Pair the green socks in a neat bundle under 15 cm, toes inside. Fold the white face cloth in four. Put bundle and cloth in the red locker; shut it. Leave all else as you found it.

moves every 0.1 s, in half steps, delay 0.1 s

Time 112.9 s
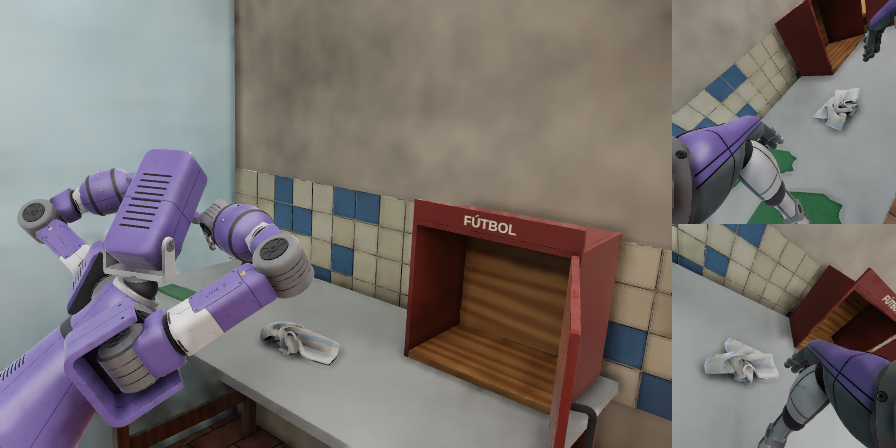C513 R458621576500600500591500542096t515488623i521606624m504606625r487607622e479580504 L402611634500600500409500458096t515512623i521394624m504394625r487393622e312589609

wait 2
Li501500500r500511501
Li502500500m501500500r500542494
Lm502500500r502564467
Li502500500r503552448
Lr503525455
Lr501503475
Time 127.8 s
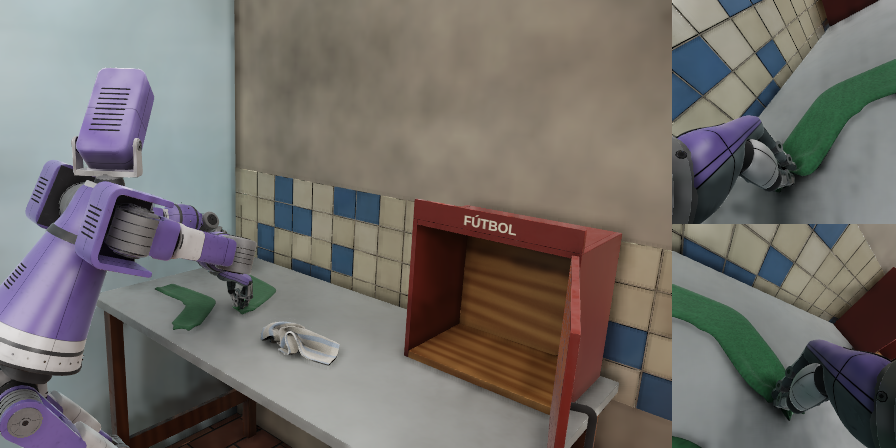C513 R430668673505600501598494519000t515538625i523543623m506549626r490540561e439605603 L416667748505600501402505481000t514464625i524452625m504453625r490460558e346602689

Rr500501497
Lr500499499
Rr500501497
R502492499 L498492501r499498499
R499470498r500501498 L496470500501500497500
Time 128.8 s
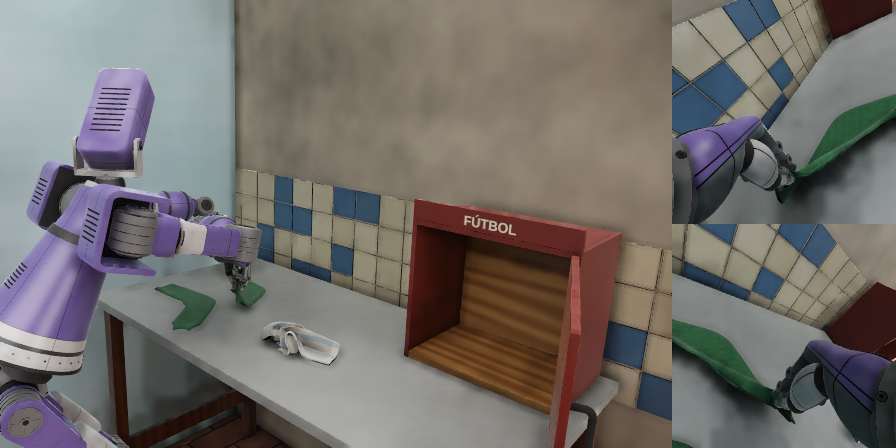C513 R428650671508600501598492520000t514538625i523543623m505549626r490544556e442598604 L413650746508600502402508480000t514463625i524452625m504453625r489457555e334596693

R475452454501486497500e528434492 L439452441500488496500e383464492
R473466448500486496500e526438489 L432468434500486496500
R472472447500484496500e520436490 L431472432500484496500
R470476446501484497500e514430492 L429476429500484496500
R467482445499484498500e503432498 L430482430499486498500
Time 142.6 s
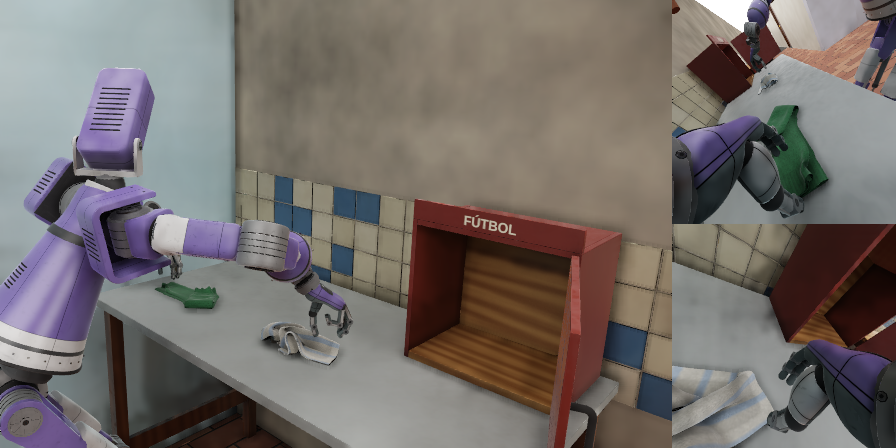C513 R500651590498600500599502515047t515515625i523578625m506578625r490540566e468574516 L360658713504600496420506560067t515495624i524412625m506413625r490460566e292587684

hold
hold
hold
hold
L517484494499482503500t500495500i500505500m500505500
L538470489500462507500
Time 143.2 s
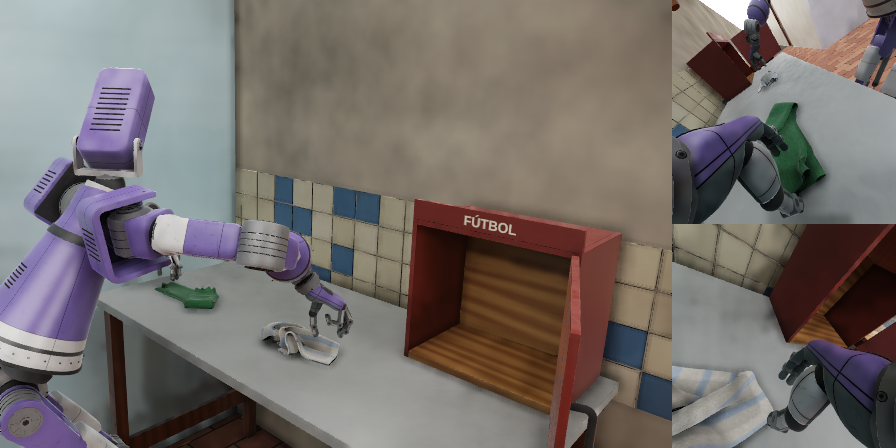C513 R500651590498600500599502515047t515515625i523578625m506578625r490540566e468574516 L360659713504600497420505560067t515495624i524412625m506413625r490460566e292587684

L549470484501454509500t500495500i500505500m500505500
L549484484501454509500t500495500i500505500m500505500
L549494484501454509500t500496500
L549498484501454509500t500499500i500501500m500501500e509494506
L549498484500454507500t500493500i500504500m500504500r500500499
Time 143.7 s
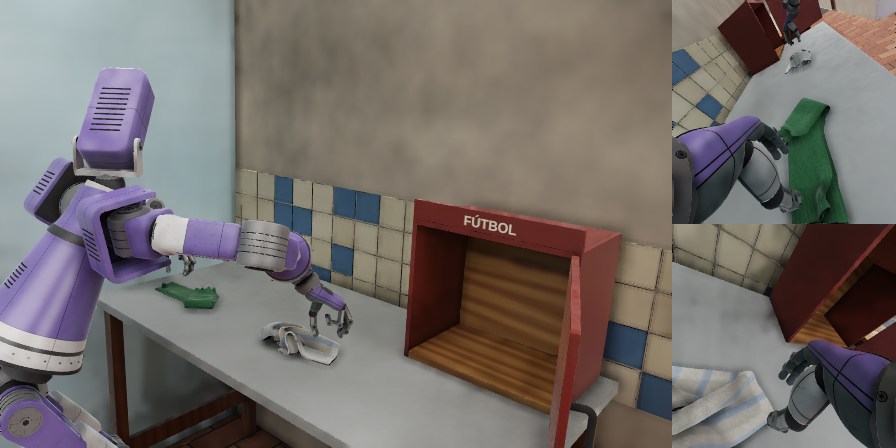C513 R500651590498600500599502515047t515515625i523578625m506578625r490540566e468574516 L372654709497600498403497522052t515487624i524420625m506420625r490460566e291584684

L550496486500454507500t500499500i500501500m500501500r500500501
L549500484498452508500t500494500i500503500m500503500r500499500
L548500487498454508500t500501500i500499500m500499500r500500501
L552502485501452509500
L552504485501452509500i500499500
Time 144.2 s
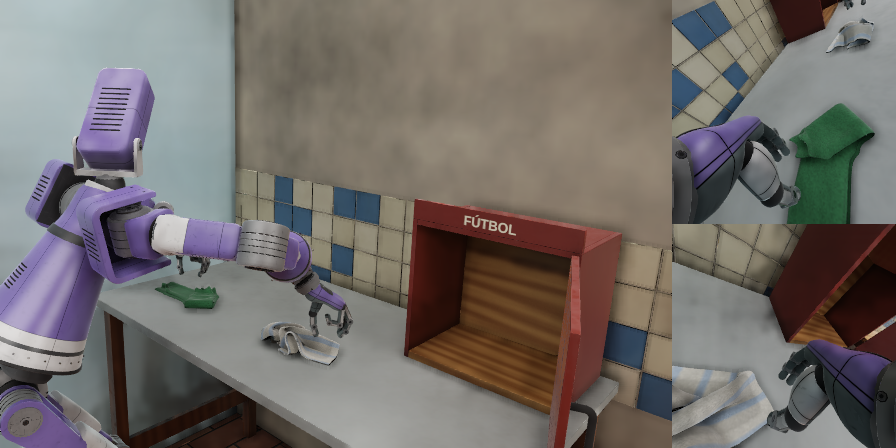C513 R500651590498600500599502515047t515515625i523578625m506578625r490540566e468574516 L384653706491599495401491486045t515483624i524422625m506423625r490459566e295585686

L556504485501452509500
L558506484501454509500
L558508484501460506500
L550512486500468504500
L533508492501482502500
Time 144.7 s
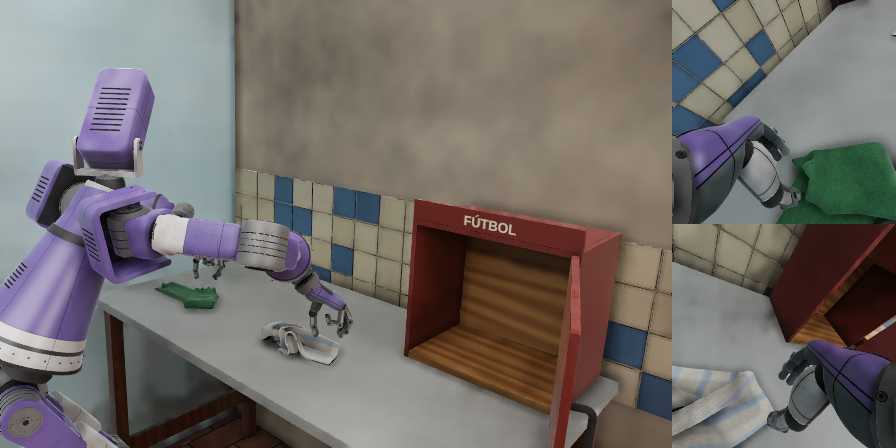C513 R500651590498600500599502515047t515515625i523578625m506578625r490540566e468574516 L398655702486599491416484448048t515485624i524421625m506422625r490460566e309591691

hold
hold
hold
hold
L497518499498500501500t500497500i500503500m500503500
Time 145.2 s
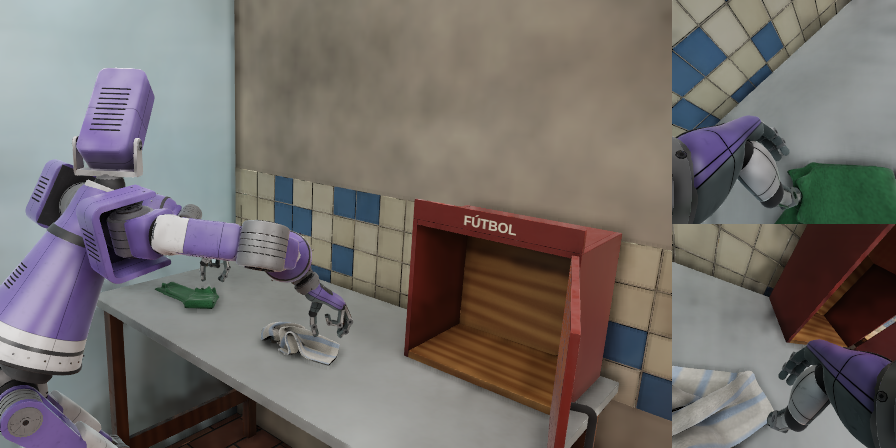C513 R500651590498600500599502515047t515515625i523578625m506578625r490540566e468574516 L402656701486599490421483442048t515485624i524421625m506422625r490460566e314594692

L496534498t500495500i500505500m500505500
L496542498t500495500i500505500m500505500
L497540499t500495500i500505500m500505500
L499532498t500496500i500505500m500505500e504506500
L500522500t500496500i500505500m500505500
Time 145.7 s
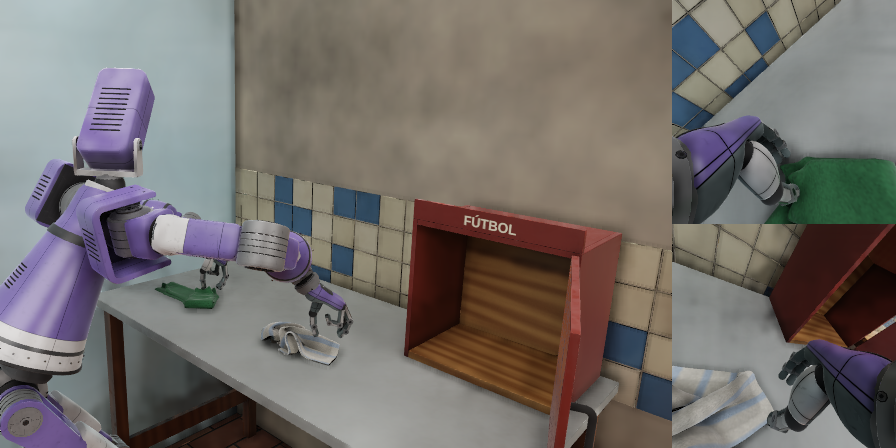C513 R500651590498600500599502515047t515515625i523578625m506578625r490540566e468574516 L401664700486598489421482442037t515479624i524427625m506428625r490460566e315597691

L497510499t500496500i500505500m500505500
L496504498t500496500i500505500m500505500
L495500496t500495500i500505500m500505500
L495500496t500495500i500505500m500505500
L493500497t500495500i500506500m500505500
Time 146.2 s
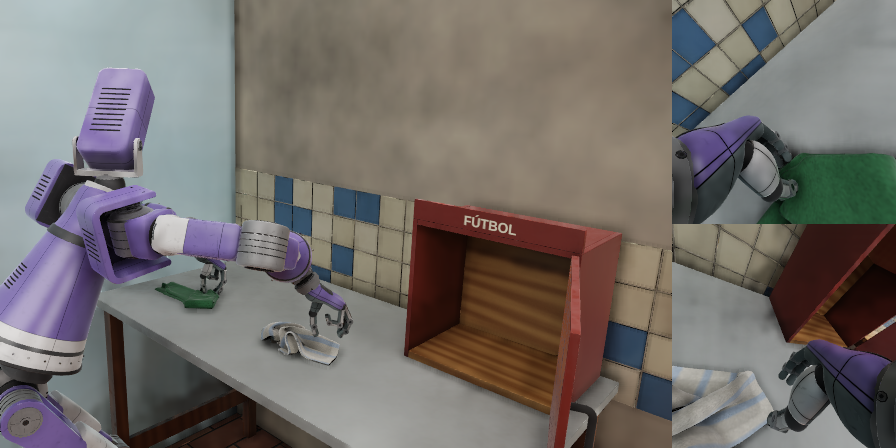C513 R500651590498600500599502515047t515515625i523578625m506578625r490540566e468574516 L401666700486598489421482442024t515474625i524434626m506435625r490460566e314597691

L493500497t500495500i500506500m500505500
L495500496t500495500i500506500m500505500
L495500496t499495500i500506500m500505500
L495500496t499495500i500506500m500505500
L495500496t500495500i500506500m500505500
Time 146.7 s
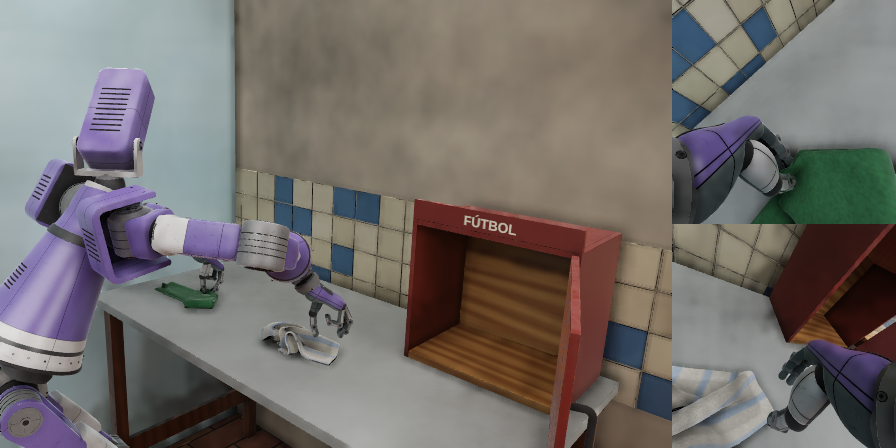C513 R500651590498600500599502515047t515515625i523578625m506578625r490540566e468574516 L399666699486598489421482442009t515467625i524443626m506442625r490460566e313596691

L495500496t500494500i500507500m500505500
L493500497t500494500i500507499m500506500
L496502498t500492499i499507498m500507499
Lt500494499i499504499m500505499
Lt501485495i497507497m499506496r500500499
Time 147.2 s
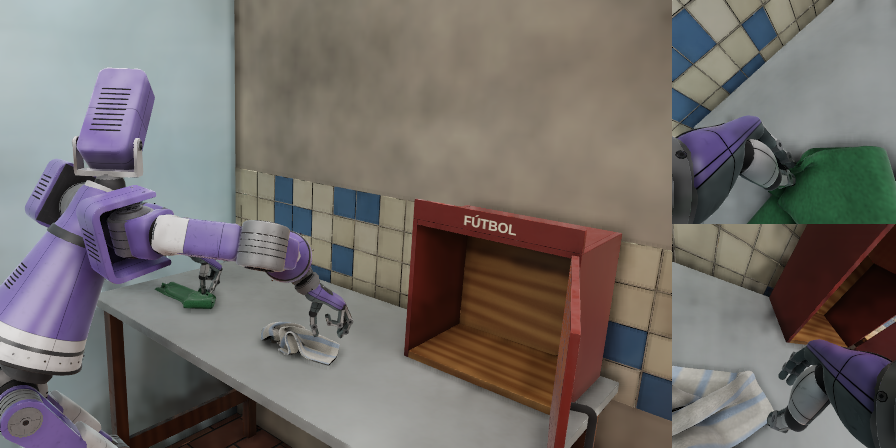C513 R500651590498600500599502515047t515515625i523578625m506578625r490540566e468574516 L398666698486598490421482442002t515465626i525449626m507447627r490460566e312596690

L500500500t501477492i496511496m499510494r500500497
Lt502472489i496513494m498513492
Li496512495m498513493r500500497
Lr500500497
Lr500500497
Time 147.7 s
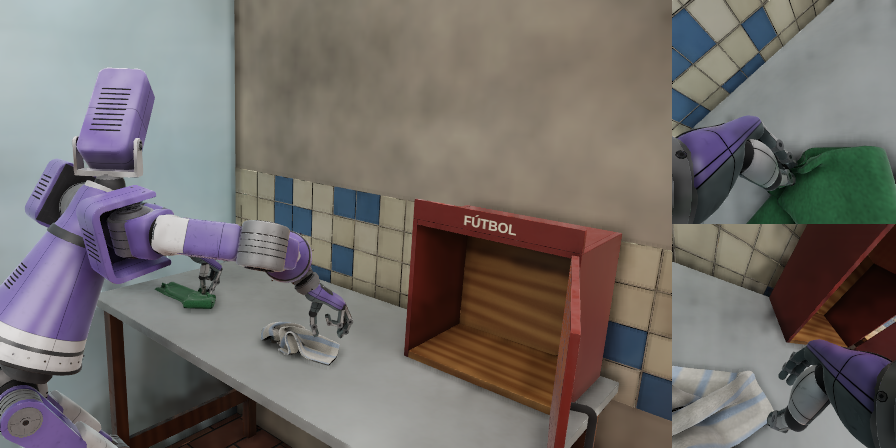C513 R500651590498600500599502515047t515515625i523578625m506578625r490540566e468574516 L398666698486598489421482442001t515464626i527450626m504447627r490460563e312596690

Lr500500497
Lr500500497
hold
Lr500499497
hold
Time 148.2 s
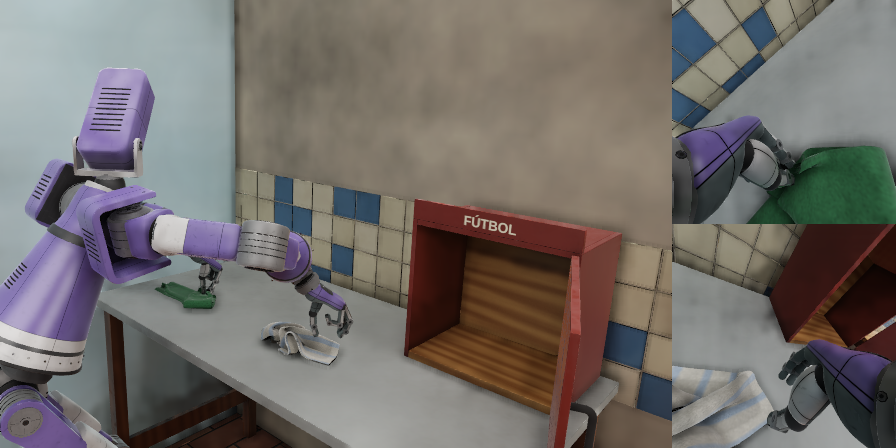C513 R500651590498600500599502515047t515515625i523578625m506578625r490540566e468574516 L398666698486598489421482442001t514464626i525449626m503448626r490460559e312596690

L497492499500496500500
L492480498502494499500r500499499
L483470499504488495500
L475468497506480494500r500498499
L464476494506472494500
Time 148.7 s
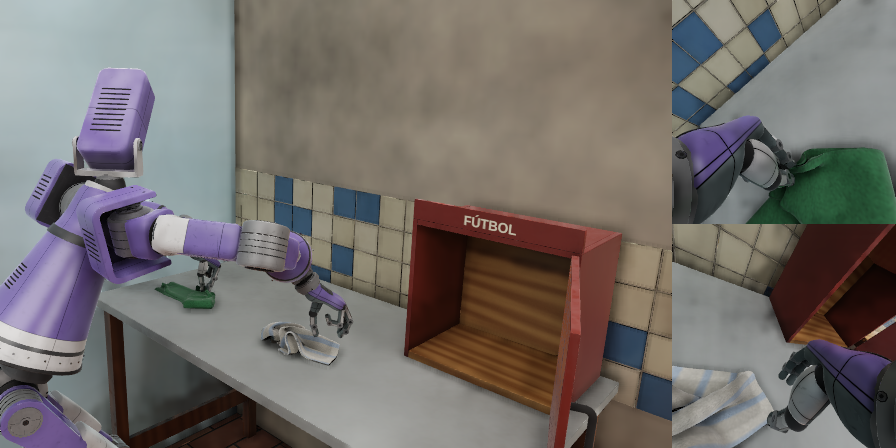C513 R500651590498600500599502515047t515515625i523578625m506578625r490540566e468574516 L396662698489599491424485436001t514464626i525449626m503448626r490458556e307594690

L458488493506470494500
L457500491504470495500
L462510491505474497500
L474518492503480498500
L485520495503488498500
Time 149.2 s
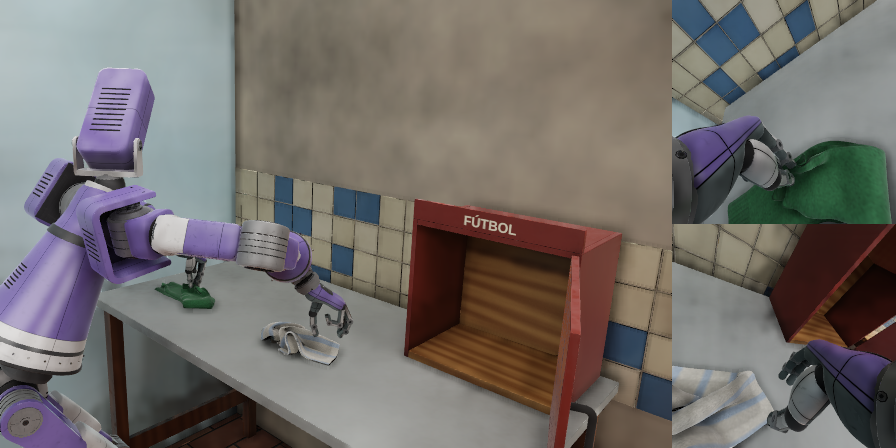C513 R500651590498600500599502515047t515515625i523578625m506578625r490540566e468574516 L386661695495600493442492419001t514464626i525449626m503448626r490457556e300593687

L493514497
hold
L500502500
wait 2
L500498500
L500496500t503481493i497507497m503507495r500501501
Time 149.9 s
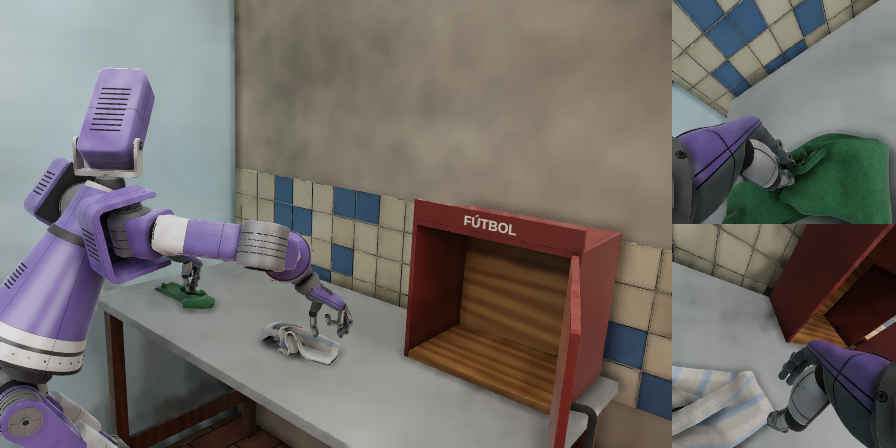C513 R500651590498600500599502515047t515515625i523578625m506578625r490540566e468574516 L385663695496600494445493417001t514464626i525449626m503448626r490457556e300593687

L500492500t501503499i501485502m503488500r500501505
L500490500t501525499i500469500m502468500r500503509
L500486500t501530499i500467499m501471500r500502508
L498478501500502500500t500528499r500501506
L489464509499518498500t500513499i499489498m500489499
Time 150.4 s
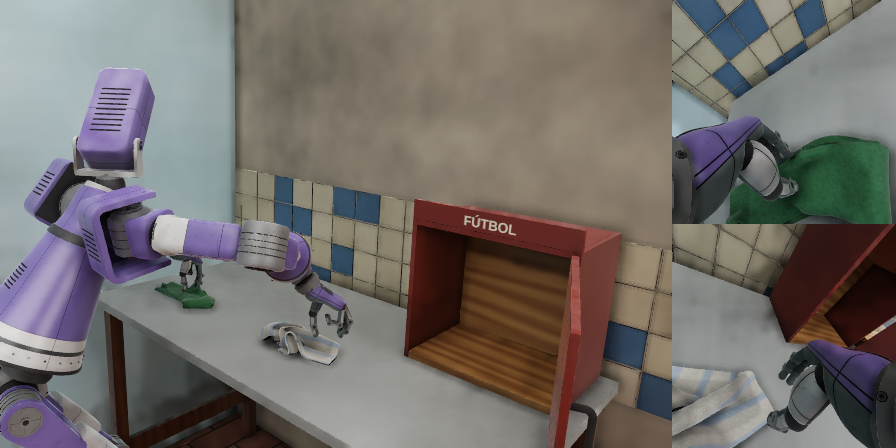C513 R500651590498600500599502515047t515515625i523578625m506578625r490540566e468574516 L385660695496600494445493417052t515486625i525419626m506420626r490460564e299592687

L479454515501536497500
L475460517500546496500i499499500
L477476516500548496500m500499500
L480488517500546496500
L479494515501546497500
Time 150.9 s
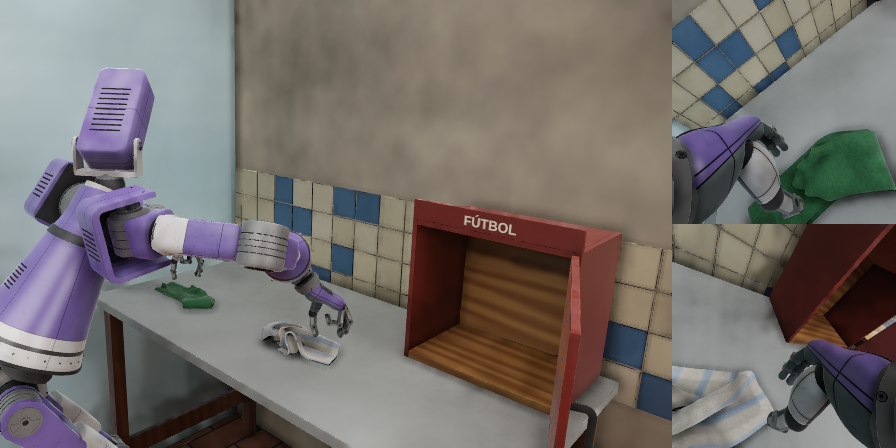C513 R500651590498600500599502515047t515515625i523578625m506578625r490540566e467574516 L380652698497600495422494437067t515494624i524412625m506412626r490459566e289584683

L481496514501546497500
L481498514501548495500
L481498514501548495500
L481500514501548497500
L482500513501548497500
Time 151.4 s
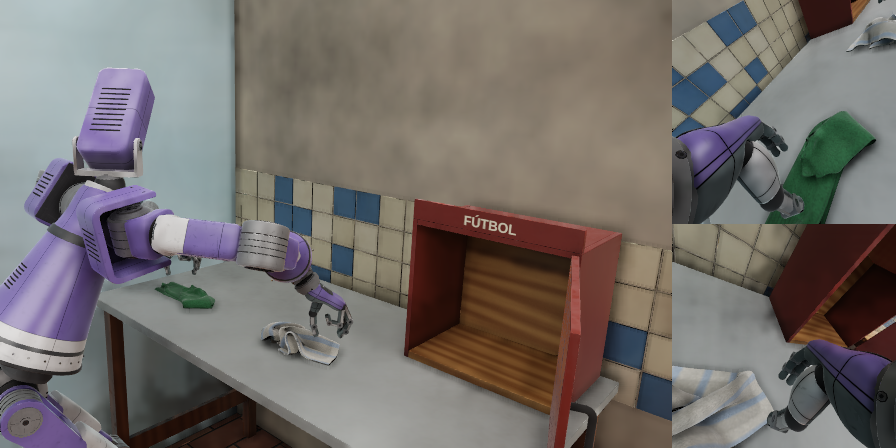C513 R500651590498600500599502515047t515515625i523578625m506578625r490540566e468574516 L375651702499600497403498474067t515494624i524413625m506412626r490459566e284579680

L482502513500546496500
L479502512500548496500
L479504512501548497500
L479504515502548496500
L478508518501548495500
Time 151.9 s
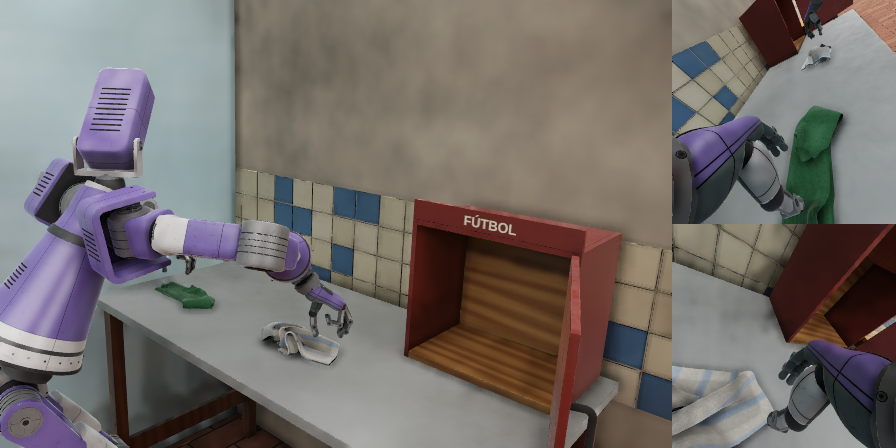C513 R500651590498600500599502515047t515515625i523578625m506578625r490540566e468574516 L370652706501600498402501520067t515494624i524413625m506412626r490459566e286581681

L473514521500548496500
L470522523501546497500
L466528525501540497500e524512513
L467532522501530497500e524514513
L479522515502518499500
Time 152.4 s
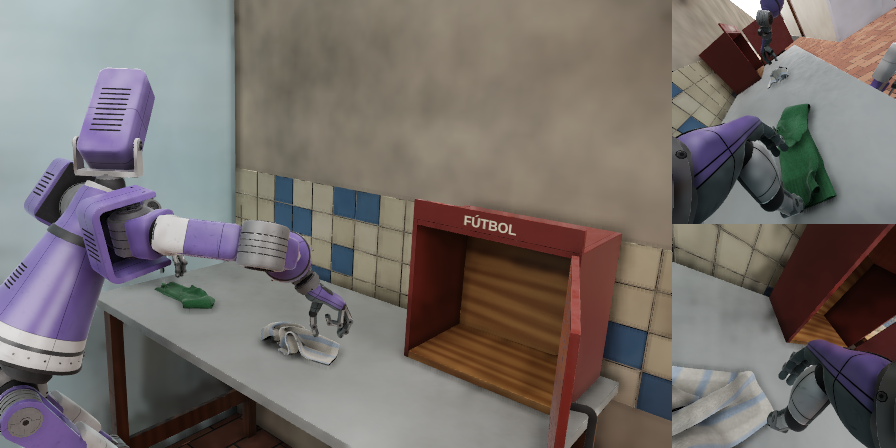C513 R500651590498600500599502515047t515515625i523578625m506578625r490540566e468574516 L363656711504600497416505554067t515494624i524413625m506412626r490459566e291584684

hold
hold
hold
L499514503t500494500i500505500m500505500
L499530503
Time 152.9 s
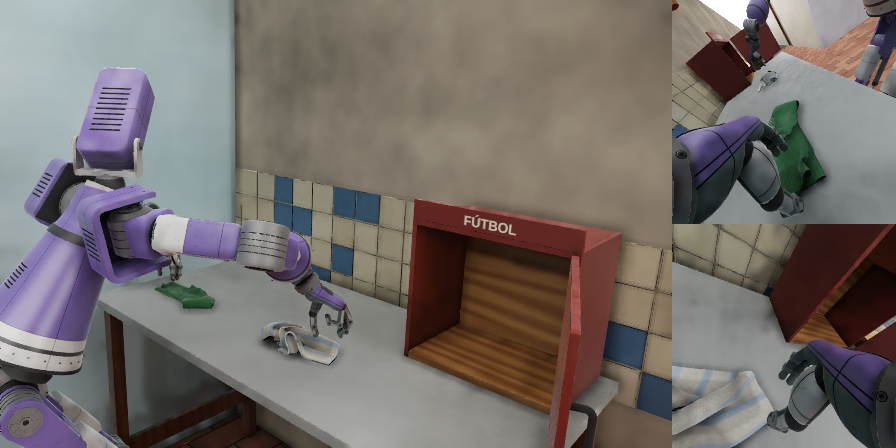C513 R500651590498600500599502515047t515515625i523578625m506578625r490540566e468574516 L360659713504600497420505560067t515494624i524413625m506412626r490459566e293586685

L500540500m500505500
L500538500t500495500i500505500m500505500
L500532500t500496500i500505500m500505500
L500522500t500496500i500505500m500505500
L502510499t500496500i500505500m500506500
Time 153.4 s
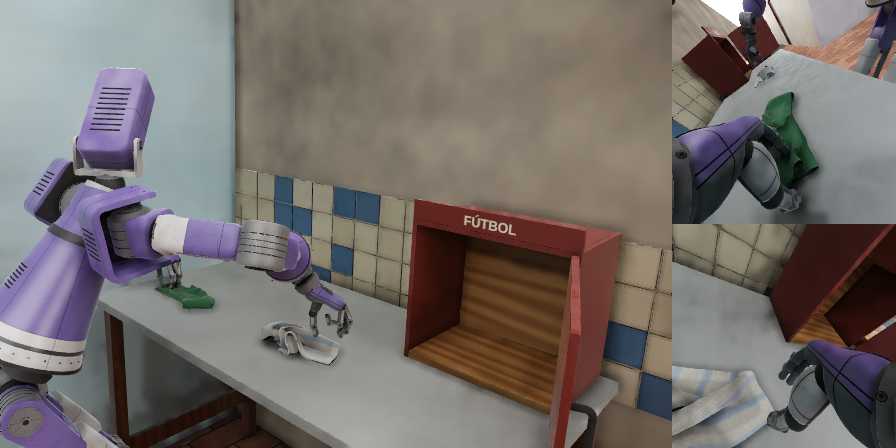C513 R500651590498600500599502515047t515515625i523578625m506578625r490540566e468574516 L360667714504600497420505560051t515486624i524421626m506421626r490459566e295589686

L503508498i500505500
L505508497t500495500i500505500m500505500
L504508495i500506500m500505500
L506508494t500495500i500506500m500505500
L506508494t500495500i500506500m500505500
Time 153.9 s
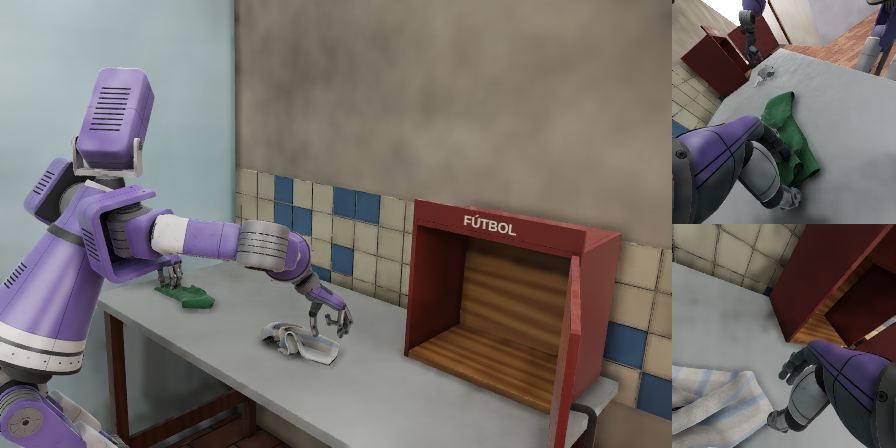C513 R500651590498600500599502515047t515515625i523578625m506578625r490540566e468574516 L361667713504600497420505560044t515485624i524426626m506427625r490459566e295590686

L504508495t500495500i500506500m500505500
L504508495t500495500i500506500m500505500
L504508495t500494500i500506500m500505500
L504508495t500494500i500506500m500505500
L504508495t500494500i500506500m500505500
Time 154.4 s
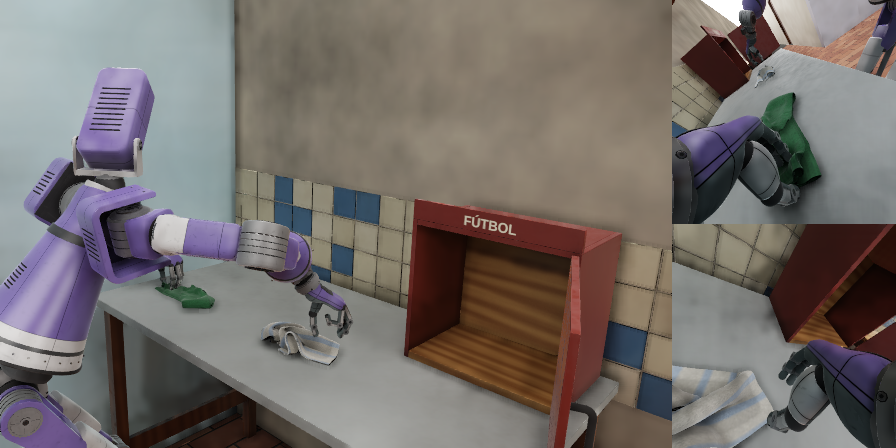C513 R500651590498600500599502515047t515515625i523578625m506578625r490540566e468574516 L363667712504600497420505560032t515481625i524434626m506434625r490459566e295590686

L504508495t500494500i500507500m500505501
L502508496t500494500i500507500m500504501
L502508496t500494499i500507499m500505500
L502510496t500494500i500507500m500505500
L502510496t500494500i500507500m500505500
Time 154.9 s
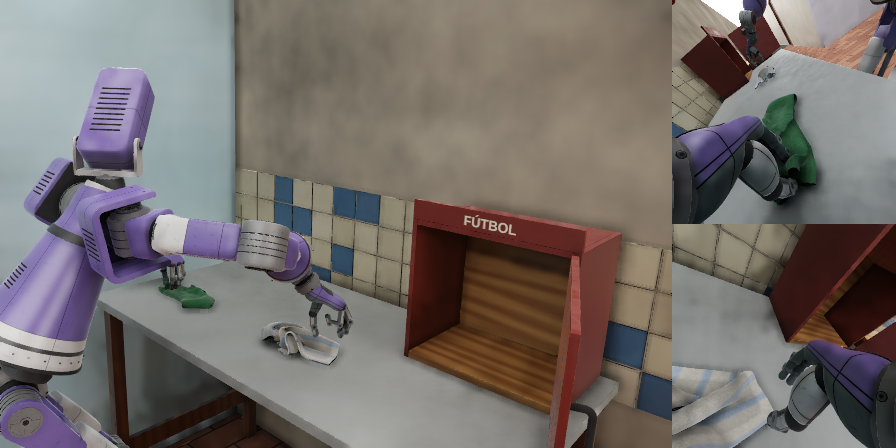C513 R500651590498600500599502515047t515515625i523578625m506578625r490540566e468574516 L364667710505600497420506560014t515472624i524444626m506443625r490459566e296590686

L502508496i500506499m500505500
L502510496t500494500i500507498m500505500
Lt500493499m500505500
Lt500491499i499501500m500505500
Lt500494499i499500500m500501500
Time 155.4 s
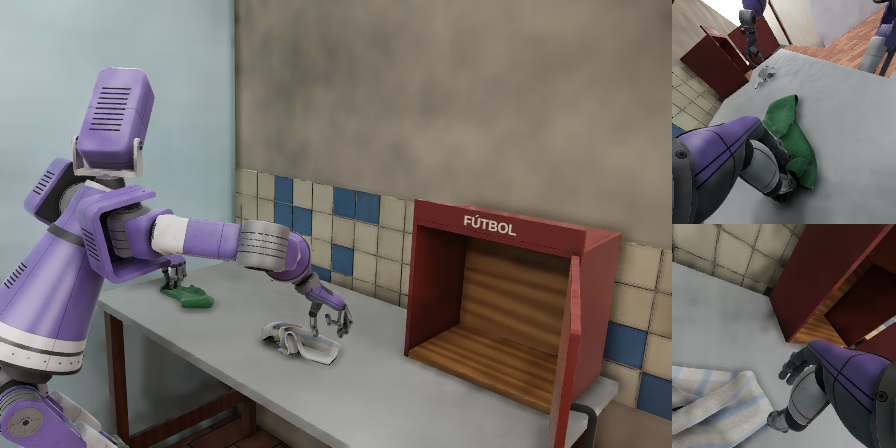C513 R500651590498600500599502515047t515515625i523578625m506578625r490540566e468574516 L365667710505600497420505560004t515469625i525451625m506449625r490459566e296590686

Lt501483495i498506498m499505497r500500499
Lt503473490i496512495m499510494r500500497
Lt504466485i495515493m498514492
Lt504467486r500500497
Lm497513493r500500497
L497508499
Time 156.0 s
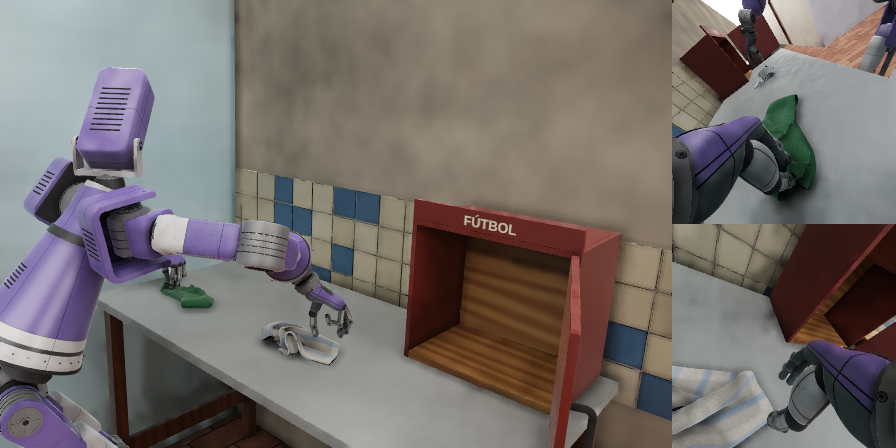C513 R500651590498600500599502515047t515515625i523578625m506578625r490540566e468574516 L365667710505600497420505560001t515467625i525452625m508450625r490459563e296590686

Lt504466486m497514493r500500497
Lr500500497
hold
Li494514494r500499497
L506492494500504500500
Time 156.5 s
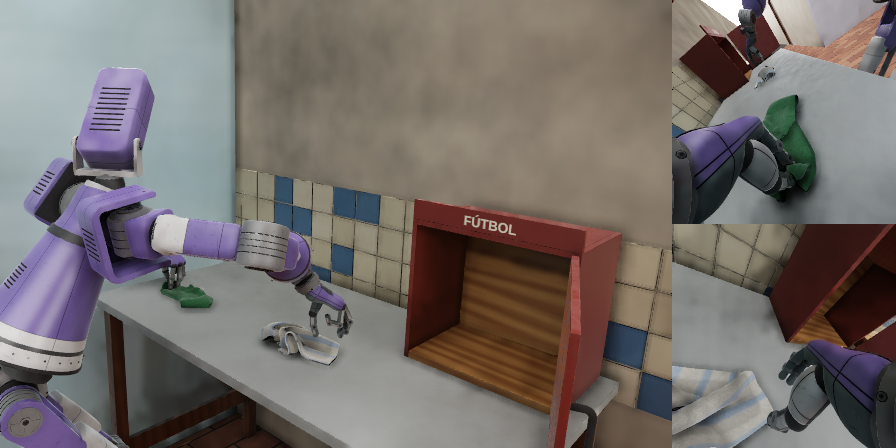C513 R500651590498600500599502515047t515515625i523578625m506578625r490540566e468574516 L365667710504600497420505560000t514467625i525452625m506451625r490459559e296590686

L515470486502506499500
L527442479505510497500m498514492r500499499
L535422472507514496500i496515493
L543418462509516495500r500499499
L550426456509518495500
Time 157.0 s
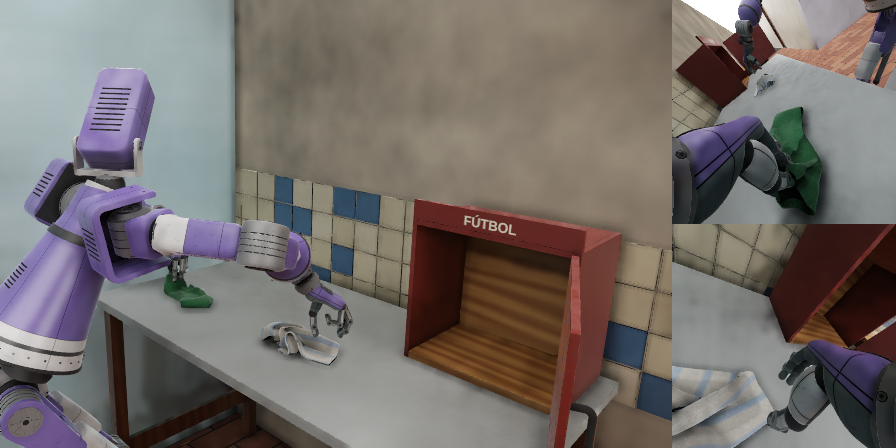C513 R500651590498600500599502515047t515515625i523578625m506578625r490540566e468574516 L370657706506600500425505566001t514467625i523452625m507451625r490458556e294587686

L558438449509520495500e515488510
L564446443509522495500
L563458438509524495500
L561466430509528495500
L554478427509532495500
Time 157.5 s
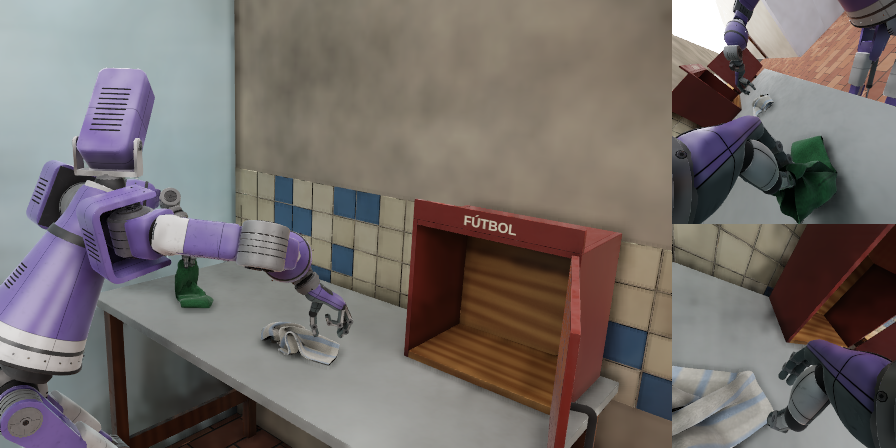C513 R500651590498600500599502515047t515515625i523578625m506578625r490540566e468574516 L387640690512599508440501580000t515467625i524452625m507451625r490457556e301585689

L546492425504534495500
L538504423501536495500
L531516420501536495500e547514511
L524530416501536497500
L514540419501530497500
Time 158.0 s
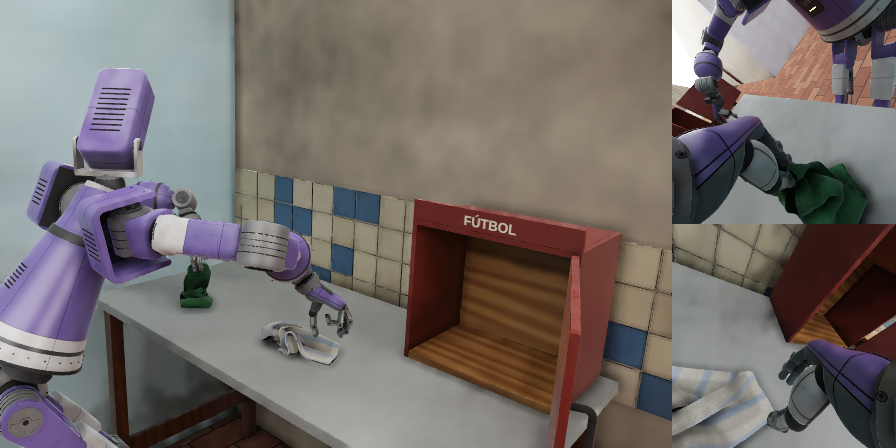C513 R500651590498600500599502515047t515515625i523578625m506578625r490540566e468574516 L397640672518598507465500594000t515467625i524452625m507451625r490457556e311589692

L505550443500526500500
L501548486498520501500t503466485
L500540528499512503500
L505526558499506503500
L504520565499500503500
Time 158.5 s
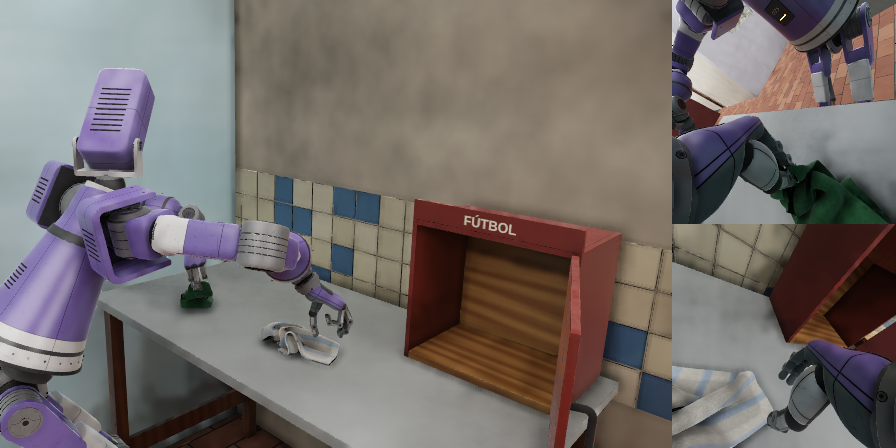C513 R500651590498600500599502515047t515515625i523578625m506578625r490540566e468574516 L399652664519598503486499599000t515467625i524452625m507452625r490457556e319595692

L504522561499500503500
L504522545
L505518535501500502500
L502512522
hold
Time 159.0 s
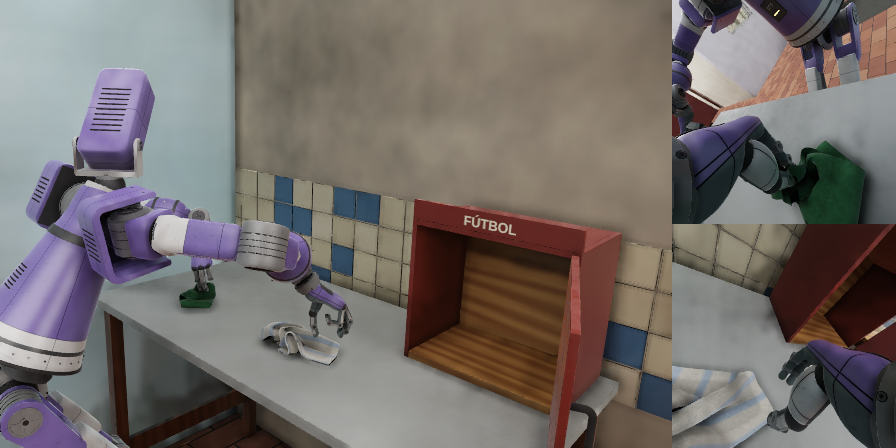C513 R500651590498600500599502515047t515515625i523578625m506578625r490540566e468574516 L400656676517599502487500599000t515466625i524452625m507452625r490457556e321596692

hold
hold
hold
L500498500
L500496500t502474490i497507497m499506496r500500502
L500492500t500496497i500490501m500488500r500501505
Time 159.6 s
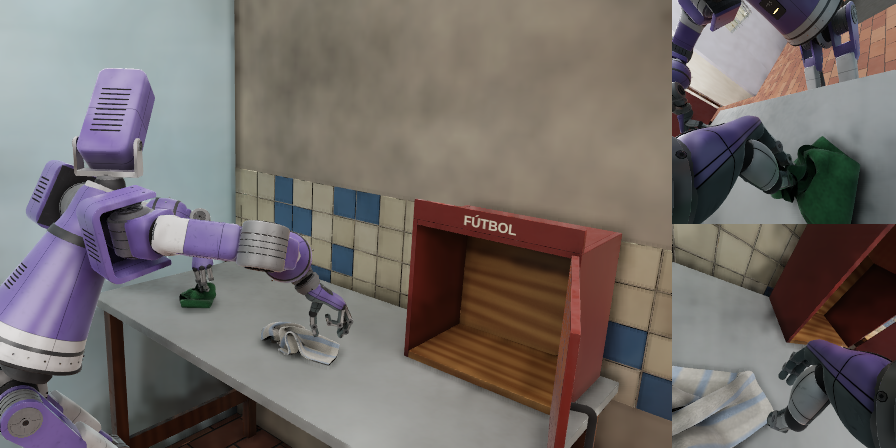C513 R500651590498600500599502515047t515515625i523578625m506578625r490540566e468574516 L400657678517599503486499599000t515466625i524452625m507452625r490457556e322597692

L500490500t499515499i501475501m500476500r500502508
L500484500t499521500i500473500m500473501r500500507
L503476498500496500500t499521500i500479499m499480500r500501505e499484503
L517458490498480501500t500509500i499490499m499491500r500501503
L535444481498464504500
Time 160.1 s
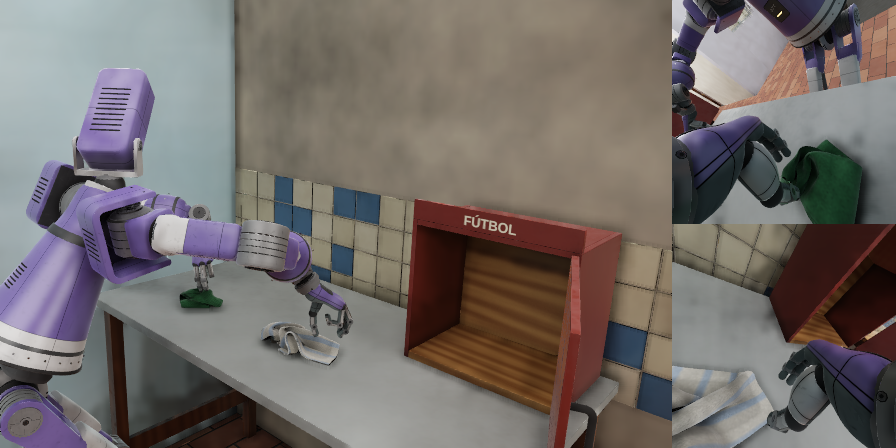C513 R500651590498600500599502515047t515515625i523578625m506578625r490540566e468574516 L402651677516599504481500598047t515485624i524423625m507422625r490459565e321594693

L556452469496454505500
L574468460495452503500
L586486453495452503500e551500504
L591494449495452503500e562500502
L593498448495452503500e567500499
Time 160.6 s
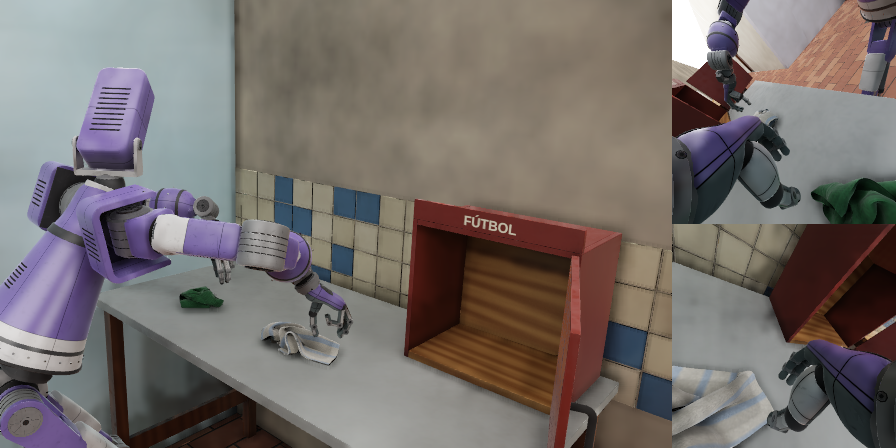C513 R500651590498600500599502515047t515515625i523578625m506578625r490540566e468574516 L418643668511599505446501584048t515485624i524422625m506422625r490460566e328592693

L593500448495450503500
L592500451497452502500
L592500451497452502500
L592500451497452502500
L589502451497452502500
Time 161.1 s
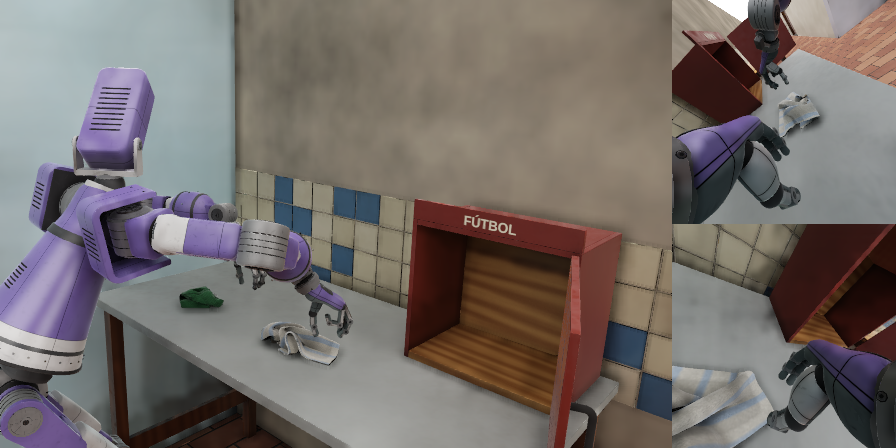C513 R500651590498600500599502515047t515515625i523578625m506578625r490540566e468574516 L441643655505600505416502554048t515485624i524422625m506422625r490460566e347593692

L592502451497452502500
R500502500 L594502450497450502500e597502455
R502510499 L595504449497450502500
R501520497 L594510450497452502500
R501524497 L590528452497452502500
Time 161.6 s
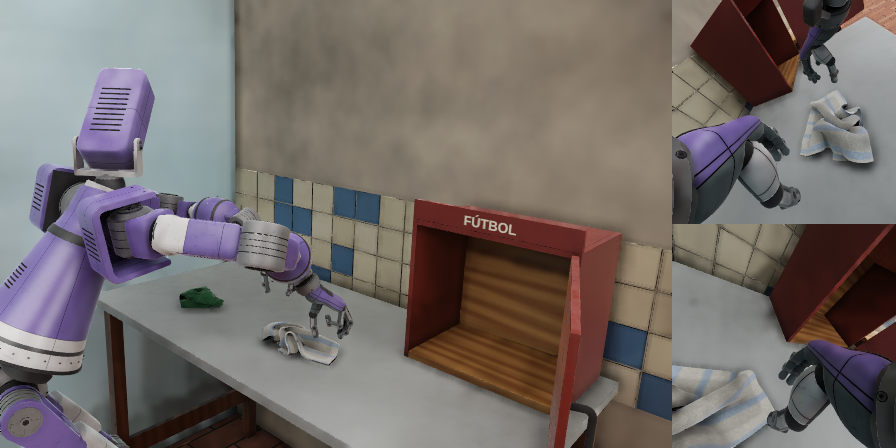C513 R500652590498600500599502515047t515515625i523578625m506578625r490540566e468574516 L465644642501600502401501514048t515485624i524422625m506422625r490460566e372594681

R499524498 L582544457498452504500
R500516500500498500500 L564558466499458503500
R500506500 L545558477498468501500
L522540489500482500500e521514466
hold
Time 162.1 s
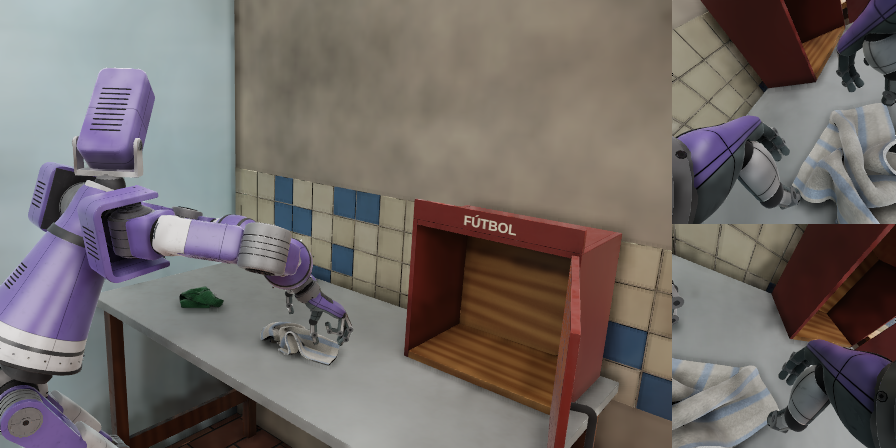C513 R500656590498600500599502516047t515515625i523578625m506578625r490540566e468576517 L482655633498600499402498479048t515485624i524422625m506422625r490460566e390600662

L501502502
hold
R500504500t500504500i500498500m500497500 L500506500t500496500i500503500m500503500
R500520500t500506500i500495500m500495500 L500522500t500494500i500505500m500505500
R500536500500502500500t500506500m500495500 L499540503m500505500
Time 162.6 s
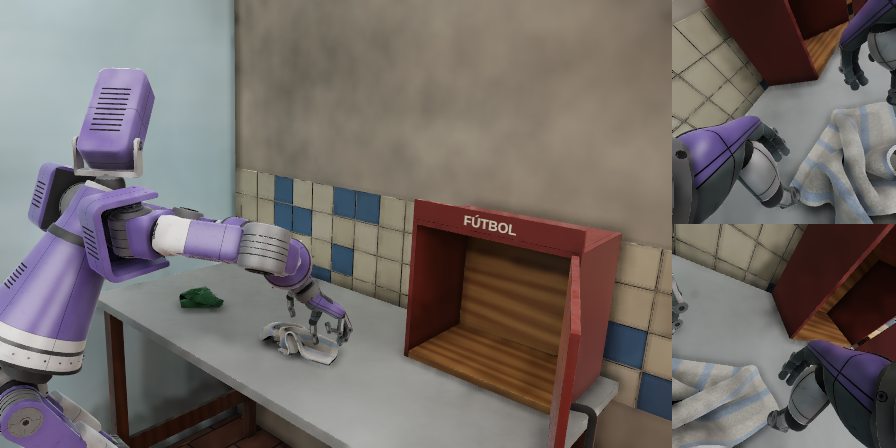C513 R500657590498600500599502516045t515517625i523577625m506576625r490540566e468576517 L482656633498600499402498478045t515483624i524423625m506423625r490460566e391600660

R500546500t500505500i500495500m500495500 L499548503t500495500i500505500m500505500
R501546502t500505500i500496500m500495500 L501548502t500496500i500505500m500505500
R500538500t500505500i500496500m500495500 L500540500t500496500i500505500m500505500
R500526500t500505500i500496500m500495500 L500530500t500496500i500505500m500505500
R500514500t500505500i500496500m500495500 L500516500t500496500i500505500m500505500
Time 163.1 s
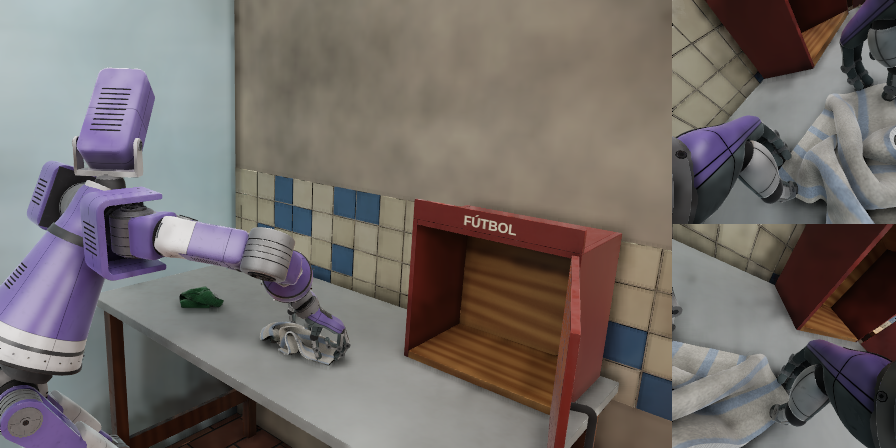C513 R500667590498600500599502515029t515525625i523570625m506568625r490540566e469580521 L482667633498600499402498478030t515476624i524431625m506431625r490460566e391606658

Rt500506499i500496500m500495500 Lt500495500m500505500
Rt500506499i500496500m500495500 Lt500495500i500505500m500505500
Rt500506499i500496500m500495500 Lt500494500i500505500m500505500
Ri500496500m500495500 Lt501494500i500505500m500505500
Rt501504500i500496500m500495500 Lt501494500i500505500m500505500
